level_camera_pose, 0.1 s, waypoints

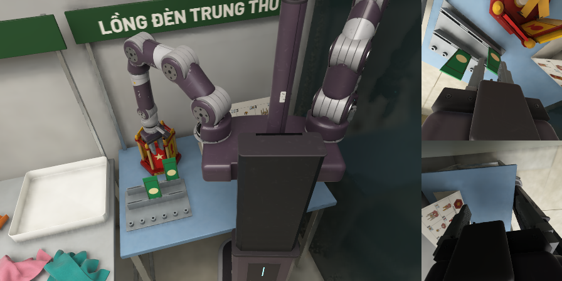R 482 761 922, 0 100 0, 34 0 -94, 94. L -284 918 920, 1 100 0, 74 -1 67, 30. Base. Camera 1140, -3 69 72, 100 5 0
R621690480500600500534500406094 L429729480501600500574499567030 B500500500

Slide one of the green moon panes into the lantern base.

L425731463500600499524501597030 B500499500
